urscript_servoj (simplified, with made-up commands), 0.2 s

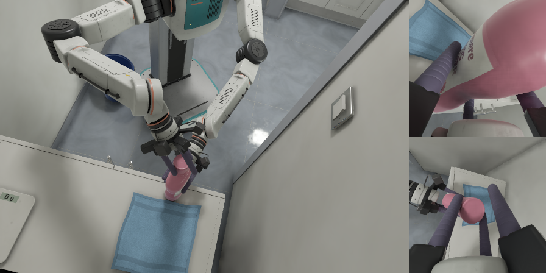R joints 125 70 75 89 76 81 -109, 718 -448 299, 62 17 -77, 74 20 64, 58. L joints 71 -20 96 45 42 6 84, 695 -474 96, 45 -88 -16, -38 -35 86, 85. Torso joints 622. Camera 898 -626 1046, -28 33 -90, 53 84 14
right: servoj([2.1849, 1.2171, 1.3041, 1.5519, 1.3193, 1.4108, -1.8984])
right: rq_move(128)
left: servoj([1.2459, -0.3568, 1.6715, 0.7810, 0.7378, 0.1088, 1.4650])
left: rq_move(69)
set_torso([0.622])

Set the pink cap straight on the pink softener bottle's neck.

right: servoj([2.1858, 1.2172, 1.3041, 1.5523, 1.3188, 1.4122, -1.8985])
right: rq_move(175)
left: servoj([1.2448, -0.3564, 1.6748, 0.7826, 0.7338, 0.1097, 1.4635])
left: rq_move(88)
